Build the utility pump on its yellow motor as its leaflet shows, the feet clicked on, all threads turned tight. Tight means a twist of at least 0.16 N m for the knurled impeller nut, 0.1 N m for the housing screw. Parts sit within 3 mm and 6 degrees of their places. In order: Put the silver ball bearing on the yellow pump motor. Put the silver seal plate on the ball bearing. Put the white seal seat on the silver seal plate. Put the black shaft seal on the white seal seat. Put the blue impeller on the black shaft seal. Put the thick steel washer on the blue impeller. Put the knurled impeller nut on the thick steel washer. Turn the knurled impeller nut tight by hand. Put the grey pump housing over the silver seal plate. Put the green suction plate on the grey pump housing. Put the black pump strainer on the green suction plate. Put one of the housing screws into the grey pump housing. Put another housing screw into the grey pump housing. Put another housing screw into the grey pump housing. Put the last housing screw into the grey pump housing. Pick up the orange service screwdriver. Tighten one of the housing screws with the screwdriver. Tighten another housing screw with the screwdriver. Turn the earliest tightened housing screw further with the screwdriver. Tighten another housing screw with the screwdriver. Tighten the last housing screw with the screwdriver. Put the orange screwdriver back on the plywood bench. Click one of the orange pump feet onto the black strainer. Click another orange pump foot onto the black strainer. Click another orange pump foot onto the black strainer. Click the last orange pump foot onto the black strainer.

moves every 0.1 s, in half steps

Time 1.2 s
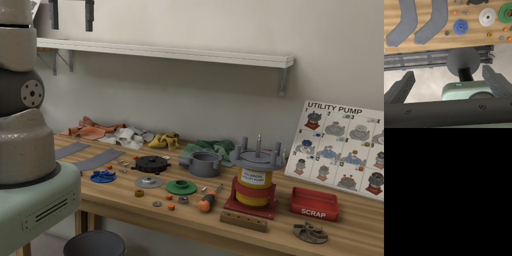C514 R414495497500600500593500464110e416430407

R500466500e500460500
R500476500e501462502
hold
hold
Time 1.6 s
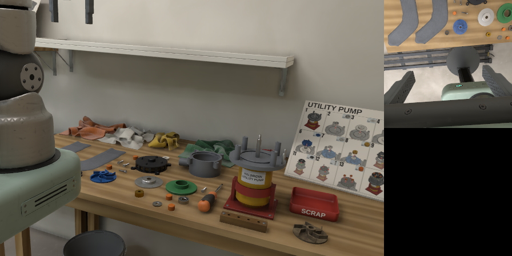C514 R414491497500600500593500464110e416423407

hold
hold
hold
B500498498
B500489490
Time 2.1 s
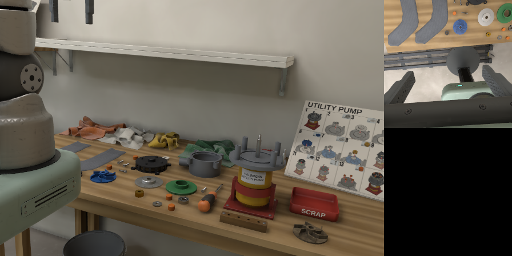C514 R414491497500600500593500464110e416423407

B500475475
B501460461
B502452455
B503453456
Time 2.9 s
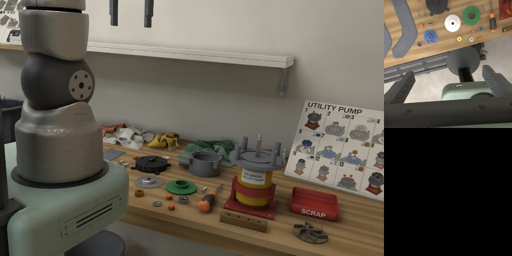C514 R457491486500600500585500448110e444423397

hold
hold
hold
hold
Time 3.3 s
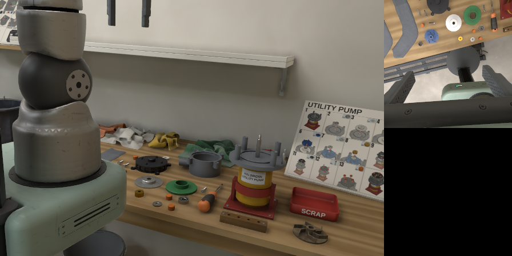C514 R456491486500600500585500448110e443423397

R509512495
R520530492500502500500
R534562487500504500500
R545590482500504500500
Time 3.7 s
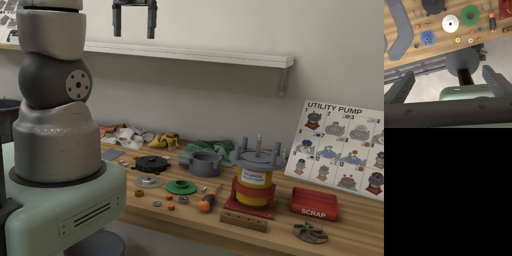C514 R460498484500600500585500447110e443423397

R550604479500506500500
R550606479500506500460
R548608480500508500460
R548608480500508500460
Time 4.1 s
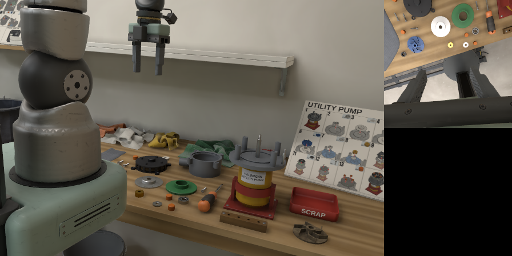C514 R471522480500600500582500443070e448424402

R548608480502508499480
R548608480502508499500
R548610480500510500500
R548610480500510500500
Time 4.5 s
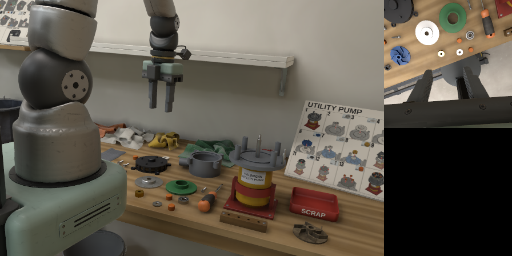C514 R483549475499600500577500437050e457427413

R548608480499508498500
R546608481499508498500
R546610481502508499500
R546610481502508499500
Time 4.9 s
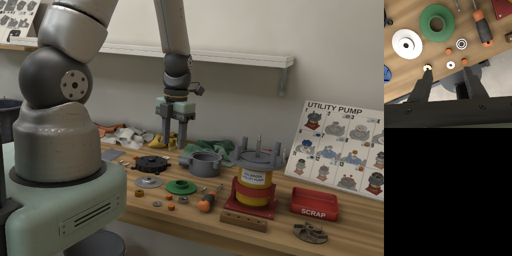C514 R493573470500600500573500432050e472435427

R545610482500508500500
R541608483500506500500
R535596484502504499500
R526578489501504497500
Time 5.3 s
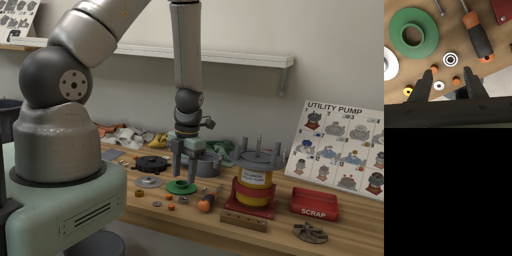C514 R502596467499600500570500429050e486449441

R515554494
R505532497500502500500
R502514499
hold
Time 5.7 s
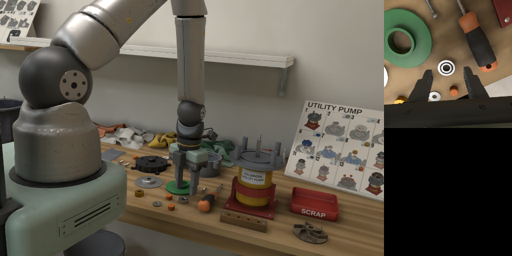C514 R503602466500600500569500428050e490456446

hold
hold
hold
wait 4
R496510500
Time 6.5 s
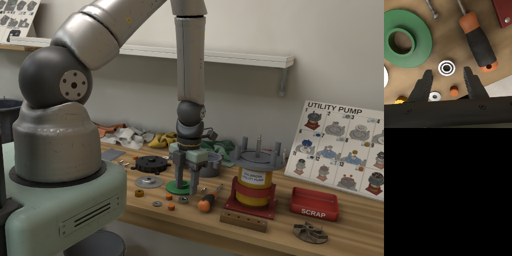C514 R503602466500600500569500428050e490456446

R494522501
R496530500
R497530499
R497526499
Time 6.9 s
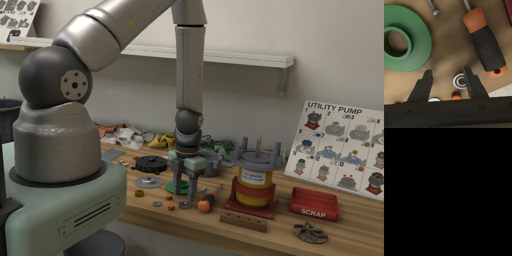C514 R502608466500600500569500428050e492461449

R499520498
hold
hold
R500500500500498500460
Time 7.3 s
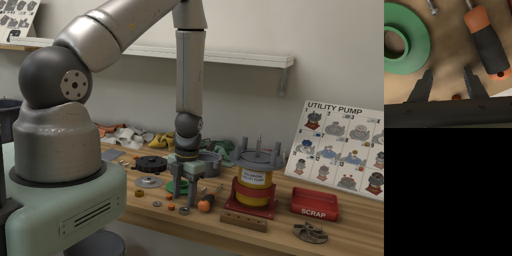C514 R502610466500600500570500428047e492463451

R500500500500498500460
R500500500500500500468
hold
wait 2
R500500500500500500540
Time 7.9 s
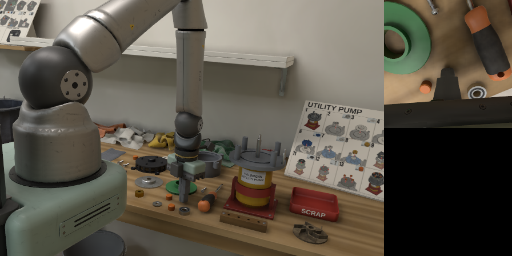C514 R502610466500600500570500428000e492463451

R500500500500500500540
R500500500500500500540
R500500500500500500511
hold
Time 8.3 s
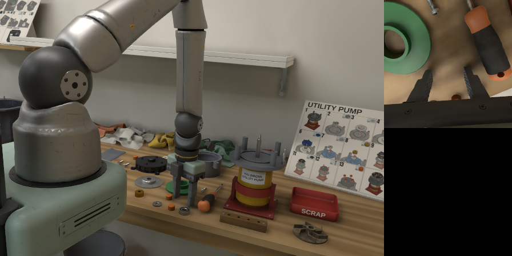C514 R502610466500600500570500428050e492463451

hold
R500492500
R500480500
R500466500500504500500
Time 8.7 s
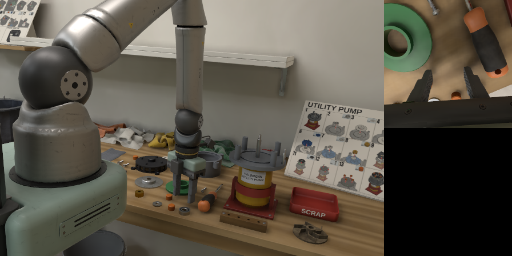C514 R502607466500600500570500428050e492461450

R500458500500512500500
R500462500500516500500
R501478502500516500500
R500492500500512500500
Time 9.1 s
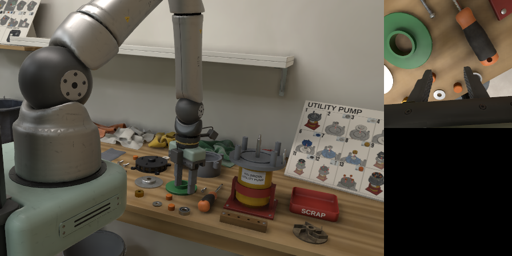C514 R502601466500600500561500421050e489455446

R500498500500506500500
hold
hold
R501492484500510500500
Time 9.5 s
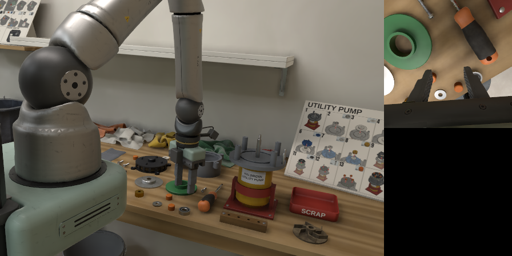C514 R502600466500600500559500419050e488455446

R501484463500524500500
R505486439500542500500
R505496427500554500500
R504508446500542500500
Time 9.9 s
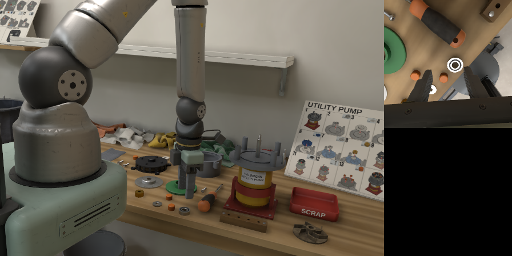C514 R503598453500600500531500405050e490451440

R501516472500522500500
R499514489497510499500
hold
R500500500500500500500
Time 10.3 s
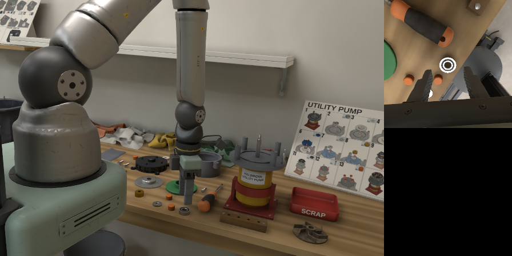C514 R503601451501600499524499403050e491453441

hold
hold
R498514501
R498528501
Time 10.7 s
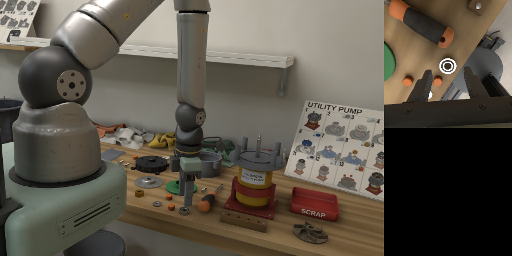C514 R503603451500600500524500403050e492454441

R501536502
R501536502501498502500
R500530500
R500522500
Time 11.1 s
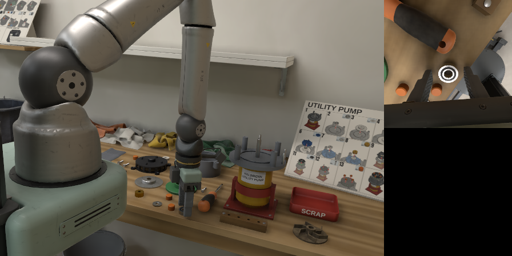C514 R503610451499600500525500403050e497460444

hold
hold
R500500500500500500460
R500500500500500500460
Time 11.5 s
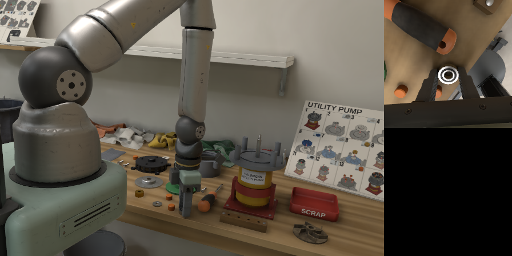C514 R503610451499600500525500403031e498461445

R500500500500500500467
hold
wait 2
R500480500
R502452499500502500500
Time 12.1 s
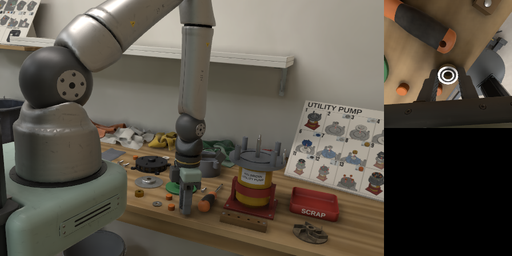C514 R503607451499600500525500403031e497460444

R505416502500504500500
R513388504500504500500
R524376508500506500500
R538378512500508500500e440428423
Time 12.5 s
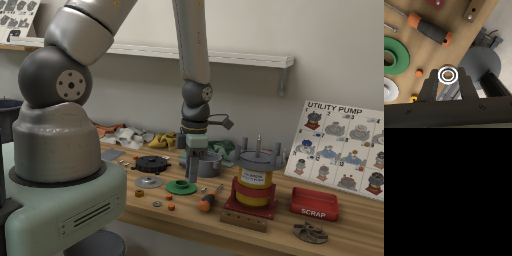C514 R507583452500600501521501402031e484442431

R556384521498508501500
R573394523498508501500
R590412530500508500500
R603426535500508500500
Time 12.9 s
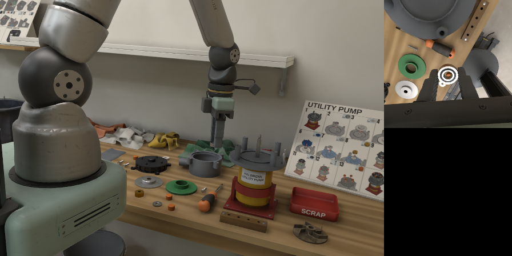C514 R524561458500600500515500401031e477434420

R610440538500508500500
R612450539500508500500
R604460536
R588474531502504499500
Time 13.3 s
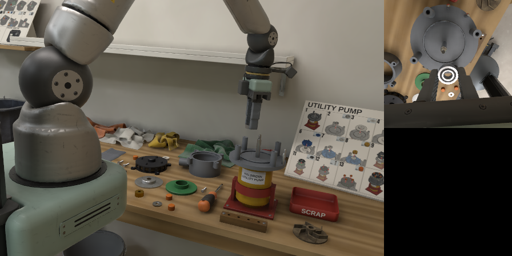C514 R547551466499600500510500401031e485439423

R555496519
R523514506
R505512502
hold
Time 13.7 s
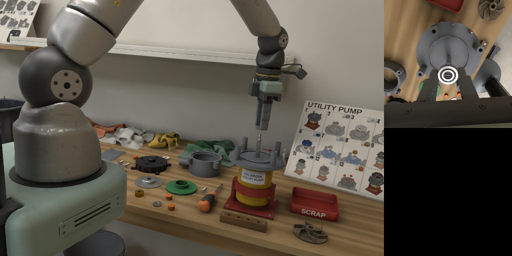C514 R552552467499600501509501400031e490443425

hold
R497508499498500501500
R497518499
R500524500
R500524500
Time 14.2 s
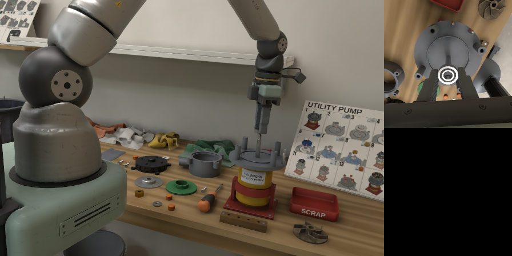C514 R552556467499600500509500400031e491444426

R500526500
R499530498
R500534500
R500538500
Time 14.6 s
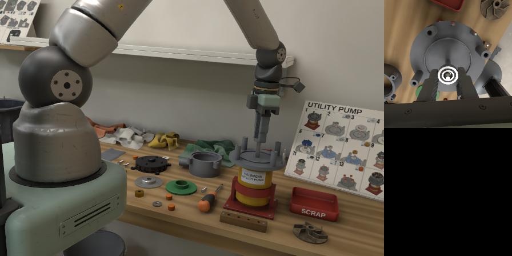C514 R552562467499600500509500400031e494446428

R500540500
R500538500
R500532500
R500526500
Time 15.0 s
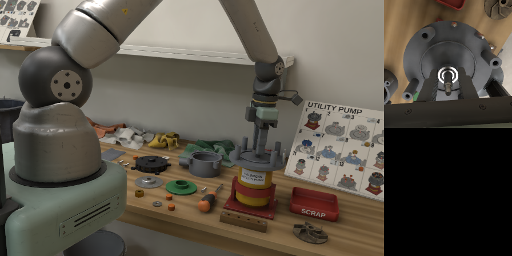C514 R552570467499600500509500400031e497450431

R500520500
R500514500
hold
hold
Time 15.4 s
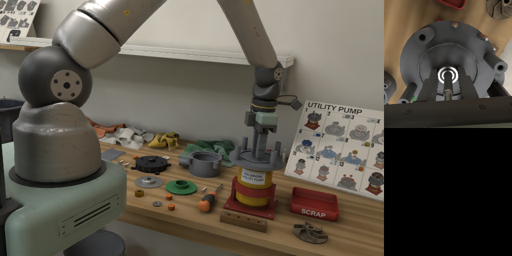C514 R552573467499600500509500400031e498451431

R500500500
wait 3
R500500500500500500510
hold
hold
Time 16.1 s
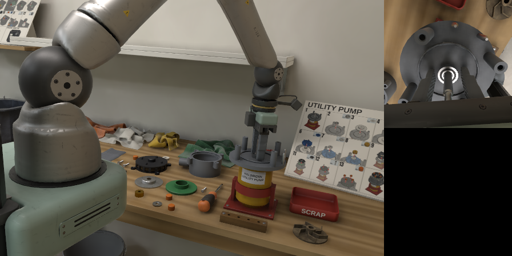C514 R552573467499600500509500400041e498451431

hold
R500494500
R500476500
R498448501
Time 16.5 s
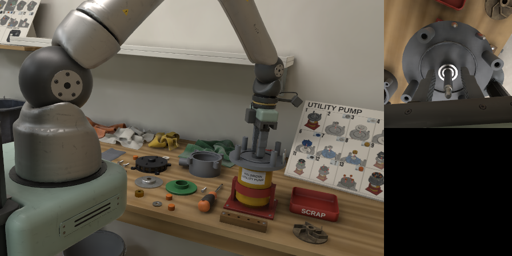C514 R552569467499600500509500400041e497450431

R495414503499498498500
R474410511499492498500
R430454525500480500500
R394506539501470502521
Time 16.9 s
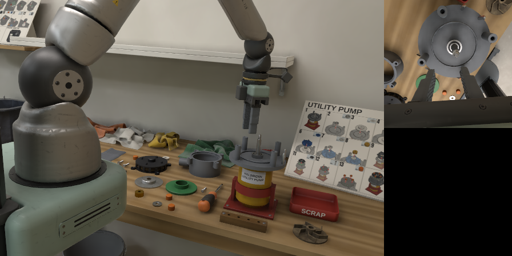C514 R541556471500600500520500402041e487442427

R384532541498460501500
R384540541498454501500
R386546541500450500500
R388550540500448500500
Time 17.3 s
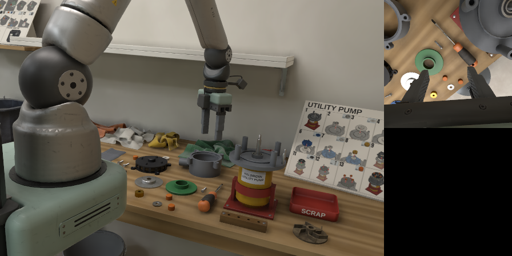C514 R516565480500600499553499415062e480440431

R390552541501446502500
R390554541501446502500
R393558537500448500500
R395564536500448500500
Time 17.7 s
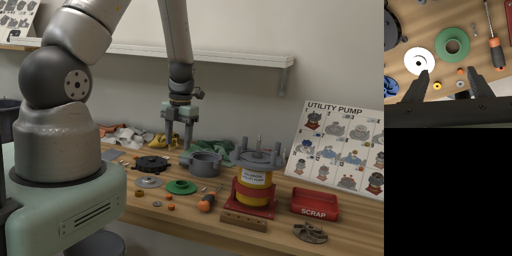C514 R492578489500600499582499443062e475443440

R400570538500452500500
R411576532500460500500
R431576524500468500500
R456568516501478502500
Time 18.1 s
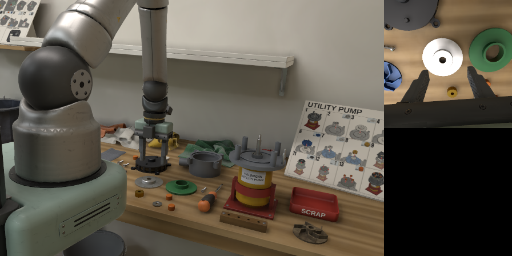C514 R475594495500600499595499469062e470453455

R480550508501488502500
R493530504502494499500
R498512501
R500502500
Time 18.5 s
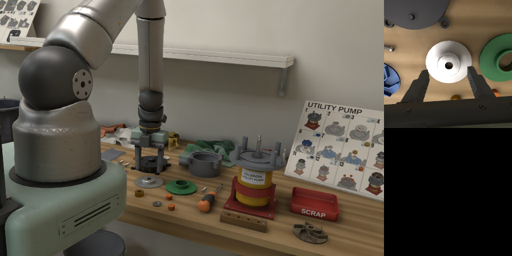C514 R473600496500600500596500473062e469458460

hold
hold
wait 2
R502500499
hold
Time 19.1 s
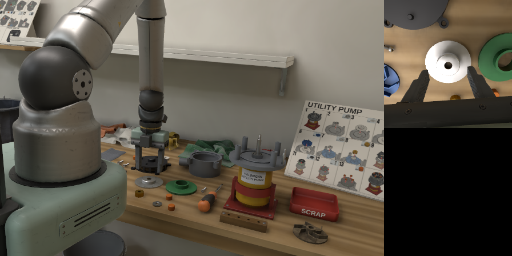C514 R473600496500600500596500472062e470458460

hold
hold
R500514500
R500528500501500502500
R500534500
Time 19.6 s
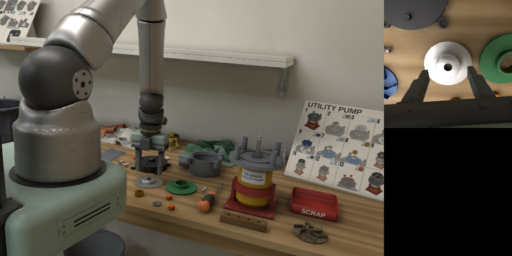C514 R473603496500600500596500472062e470460462

R502534499
R499530498
R498522501
R500512500
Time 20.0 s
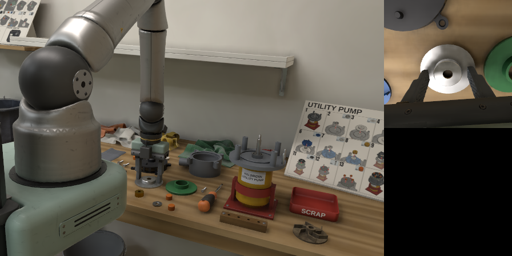C514 R473609496500600500596500472062e471465465

hold
hold
R500498500500500500460
R498500501500500500460
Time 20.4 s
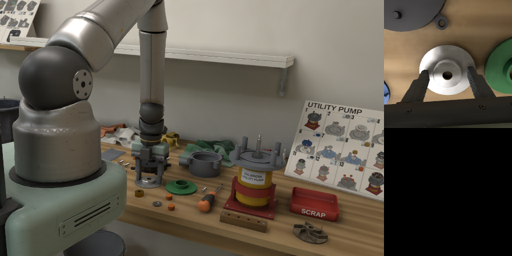C514 R473610496500600500596500473057e471466465

R498500501500500500460
R500500500500500500490
R500500500500500500490
R500500500500500500490
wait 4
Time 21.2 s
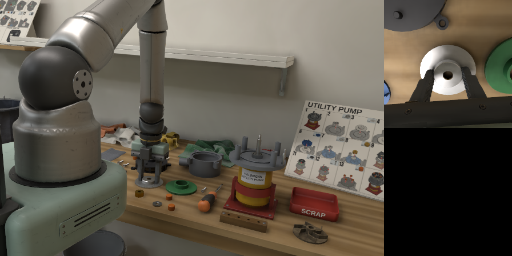C514 R473610496500600500596500472045e471466465

R500480500
R504454498500502500500
R514420497500506500500
R529396494500512500500
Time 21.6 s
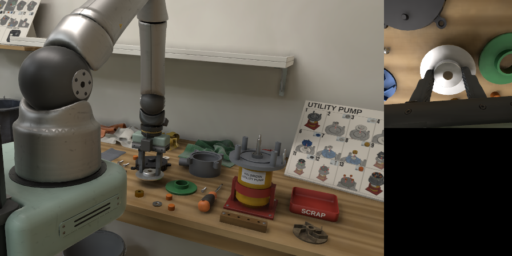C514 R475600496500600500596500471045e471458459

R547388487500516500500
R562392481498518501500e524436416
R578400480498520501500e526448419
R587408480500522500500
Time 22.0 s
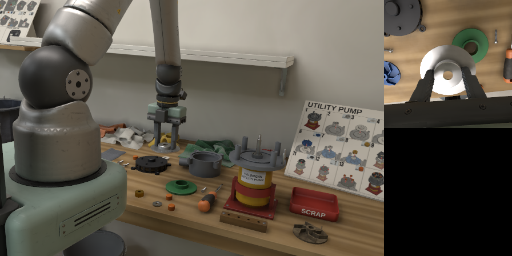C514 R488576492500600500591500458045e475444441

R592416478500522500500
R597420475500524500500
R601426473500524500500
R603430474500524500500
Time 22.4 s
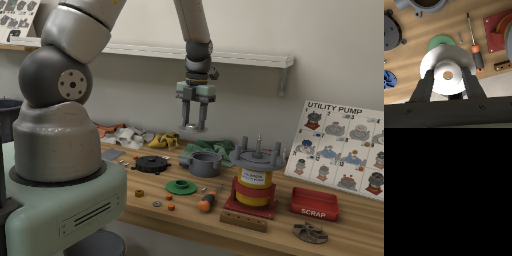C514 R509558486499600500582501442045e477437428

R607434472500524500500
R608438469498524501500
R610442468500524500500
R611452466500522500500
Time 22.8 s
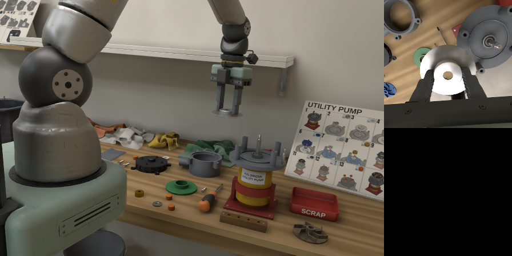C514 R529546481499600500571501430045e482437423

R610474457499520498500
R601500451499518498500
R562536455500514500500
R522562464500510500500
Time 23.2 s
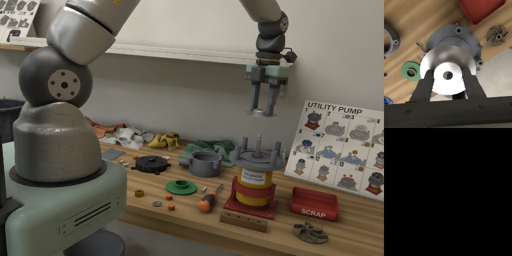C514 R552544470499600500559501420045e491441421

R499558480
R495538494
R496518497
hold
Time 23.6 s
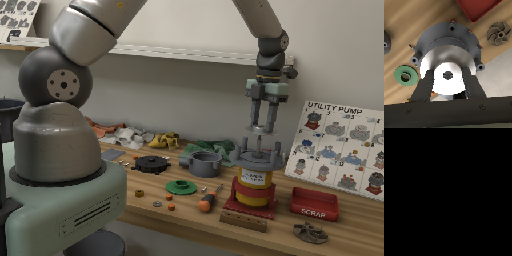C514 R552553467499600500558501418045e493443422

hold
hold
R496504502502502499500
R496508502
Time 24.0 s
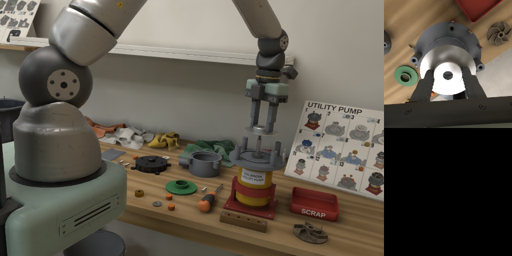C514 R552554467499600501557501418045e493443422

R498516501
R498522501
R498526501
R500526500499500498500
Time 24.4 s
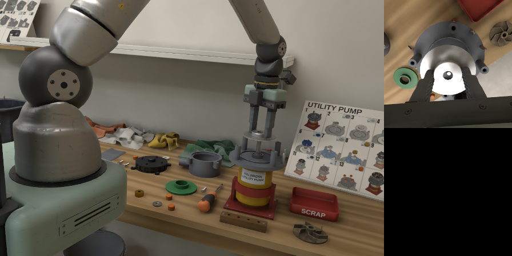C514 R552558467499600501557501418045e494444423

R500530500
R500534500
R501538497
R502538499
